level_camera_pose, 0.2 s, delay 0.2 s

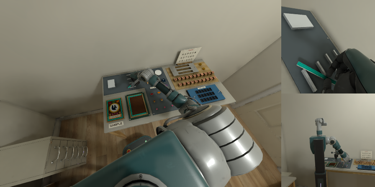R -52 642 468, -5 100 6, -67 -8 74, 0, tips 17 35 106, 19 54 108, 6 44 68, -10 41 60, -22 41 54. Base. Head -28 60. Camera 667, 0 87 49, 100 0 0
R487660367495600506433492574000t500500500i500500500m500500500r500500500l500500500 B500500500 E500500

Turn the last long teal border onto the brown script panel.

R492661354493600504414492551000t500501499i500497499
